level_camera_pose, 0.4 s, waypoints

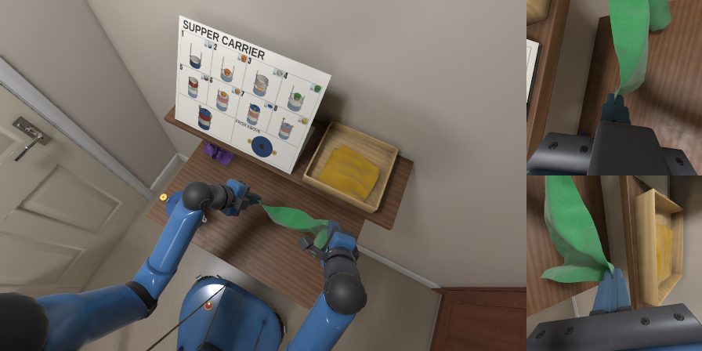R 202 690 150, 16 67 72, 26 -74 63, 2. L -13 767 253, 62 75 22, -38 54 -75, 2. Base. Camera 1037, 2 92 40, 100 -2 0
R550673287516567572526426563002 L497692313562575522462554425002 B500500500

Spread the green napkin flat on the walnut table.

R553678288515563576528423558003 L496688316558571541466566433003
